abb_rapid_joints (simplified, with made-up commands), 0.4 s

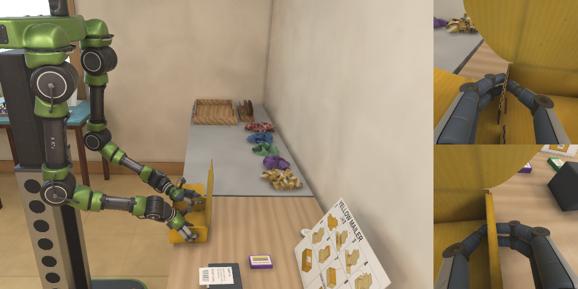R joints -11 -13 89 35 -35 62, 513 -150 857, 71 -22 -67, -9 -97 23, 10, tips 0 -37 149, 12 -9 129, -12 -10 129. L joints -13 -14 78 104 -27 -9, 521 105 878, 92 3 -38, 4 -100 1, 0, tips 0 7 144, 12 -7 146, -12 -7 146. Torso joints 775. Base. Camera 535 -1234 1739, 4 92 -39, 100 -3 3
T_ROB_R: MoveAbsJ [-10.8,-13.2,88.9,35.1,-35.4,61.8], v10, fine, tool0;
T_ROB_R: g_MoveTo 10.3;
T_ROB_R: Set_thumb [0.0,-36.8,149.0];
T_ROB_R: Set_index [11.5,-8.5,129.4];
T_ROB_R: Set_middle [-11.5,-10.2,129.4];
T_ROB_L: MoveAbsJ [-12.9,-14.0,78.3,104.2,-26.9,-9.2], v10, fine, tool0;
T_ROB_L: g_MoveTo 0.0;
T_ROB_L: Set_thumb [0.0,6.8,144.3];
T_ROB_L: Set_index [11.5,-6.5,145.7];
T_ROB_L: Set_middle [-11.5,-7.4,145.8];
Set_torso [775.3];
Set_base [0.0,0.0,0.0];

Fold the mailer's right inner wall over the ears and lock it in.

T_ROB_R: MoveAbsJ [-11.1,-13.0,86.4,38.2,-32.0,56.9], v40, fine, tool0;
T_ROB_R: g_MoveTo 0.0;
T_ROB_R: Set_thumb [0.0,-28.7,148.0];
T_ROB_R: Set_index [11.5,-12.5,126.3];
T_ROB_R: Set_middle [-11.5,-12.1,128.4];
T_ROB_L: MoveAbsJ [-12.6,-13.7,76.4,109.0,-27.7,-15.1], v50, fine, tool0;
T_ROB_L: g_MoveTo 0.3;
T_ROB_L: Set_thumb [0.0,-14.3,132.4];
T_ROB_L: Set_index [11.5,11.5,136.5];
T_ROB_L: Set_middle [-11.5,16.6,131.8];
Set_base [0.0,-0.1,0.0];
